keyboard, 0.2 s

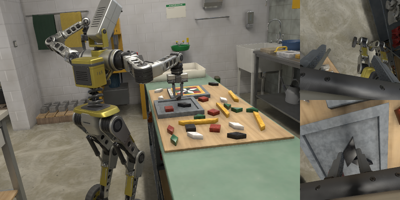R 127 422 1379, 0 100 0, 100 0 8, 30. L -471 189 1941, 0 100 0, 83 0 -55, 110. Base. Camera 1368, -2 31 95, 100 8 0

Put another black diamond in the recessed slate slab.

R> d1 f5 x10
